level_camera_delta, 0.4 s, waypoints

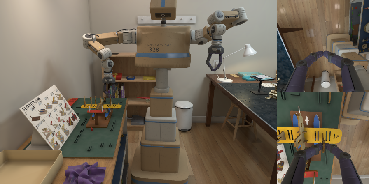R -207 500 1433, 4 100 0, 100 -4 -3, 0, tips 0 -6 145, 0 8 146. L 467 275 1284, 0 100 0, -99 0 12, 0, tips 0 9 145, 0 -5 146. Base. Camera 667, 0 31 95, 100 1 0

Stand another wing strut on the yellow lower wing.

R499507501500500500501t500527482i500458467 L500500500500500500501t500498499i500504498 B500500500
